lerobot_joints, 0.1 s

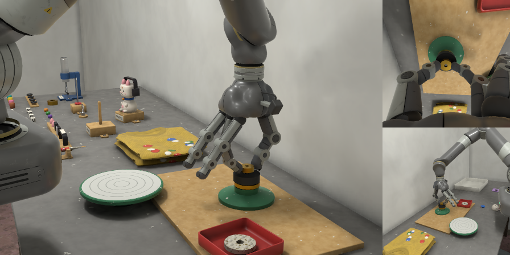R joints 51 46 57 111 -67 62 -152, 563 -63 95, 0 0 -100, -98 22 0, 23, tips 0 -25 175, 30 117 164, 0 21 177, -30 119 162. Torso joints 754. Camera -114 -771 453, 58 77 -28, 80 -60 -1
{"j1.pos": 51.4, "j2.pos": 46.5, "j3.pos": 57.5, "j4.pos": 110.6, "j5.pos": -66.9, "j6.pos": 61.8, "j7.pos": -152.2, "grip.pos": 15, "thumb_x.pos": 0.0, "thumb_y.pos": -25.0, "thumb_z.pos": 174.6, "index_x.pos": 30.3, "index_y.pos": 116.8, "index_z.pos": 163.8, "middle_x.pos": 0.0, "middle_y.pos": 20.9, "middle_z.pos": 176.8, "ring_x.pos": -30.3, "ring_y.pos": 118.6, "ring_z.pos": 162.0, "t1.pos": 753.7}

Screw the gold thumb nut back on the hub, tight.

{"j1.pos": 46.0, "j2.pos": 41.8, "j3.pos": 49.2, "j4.pos": 110.7, "j5.pos": -57.6, "j6.pos": 56.1, "j7.pos": -137.0, "grip.pos": 5, "thumb_x.pos": 0.0, "thumb_y.pos": -2.2, "thumb_z.pos": 164.9, "index_x.pos": 30.3, "index_y.pos": 109.4, "index_z.pos": 169.2, "middle_x.pos": 0.0, "middle_y.pos": -14.0, "middle_z.pos": 159.9, "ring_x.pos": -30.3, "ring_y.pos": 110.5, "ring_z.pos": 168.1, "t1.pos": 754.6}
